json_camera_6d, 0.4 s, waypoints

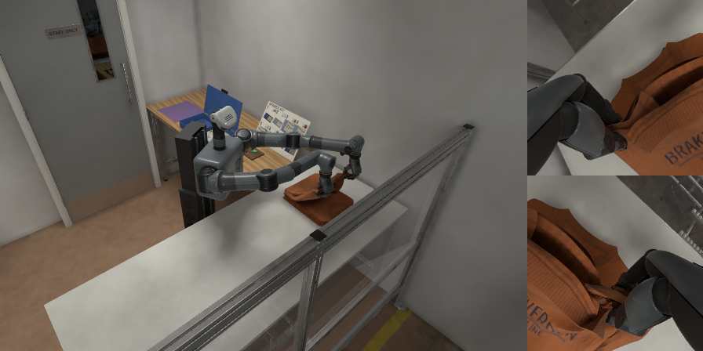R 308 86 1890, -40 39 83, 53 84 -14, 3, tips 16 35 124, 24 55 126, 6 55 126, -12 46 119. L 468 3 1982, -37 44 82, -55 -81 19, 2, tips 15 -34 125, 24 -52 125, 6 -54 126, -13 -48 121. Base. Camera 2195, 2 -80 -60
{"right": {"position": [0.308, 0.086, 1.890], "rotation": [0.748, -0.381, 0.544, 0.529, 0.837, -0.140], "gripper": 0.003, "thumb": [0.016, 0.035, 0.124], "index": [0.024, 0.055, 0.126], "middle": [0.006, 0.055, 0.126], "ring": [-0.012, 0.046, 0.119]}, "left": {"position": [0.468, 0.003, 1.982], "rotation": [-0.752, 0.376, -0.542, -0.547, -0.815, 0.194], "gripper": 0.002, "thumb": [0.015, -0.034, 0.125], "index": [0.024, -0.052, 0.125], "middle": [0.006, -0.054, 0.126], "ring": [-0.013, -0.048, 0.121]}, "base": [0.000, 0.000, 0.000]}

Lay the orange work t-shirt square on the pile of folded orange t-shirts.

{"right": {"position": [0.321, 0.130, 1.903], "rotation": [0.747, -0.380, 0.546, 0.557, 0.806, -0.200], "gripper": 0.000, "thumb": [0.022, 0.073, 0.105], "index": [0.022, 0.032, 0.115], "middle": [0.006, 0.041, 0.119], "ring": [-0.012, 0.044, 0.119]}, "left": {"position": [0.483, 0.053, 1.997], "rotation": [-0.751, 0.377, -0.542, -0.578, -0.772, 0.264], "gripper": 0.000, "thumb": [0.022, -0.075, 0.105], "index": [0.022, -0.029, 0.114], "middle": [0.006, -0.041, 0.119], "ring": [-0.013, -0.048, 0.121]}, "base": [0.000, 0.000, 0.000]}
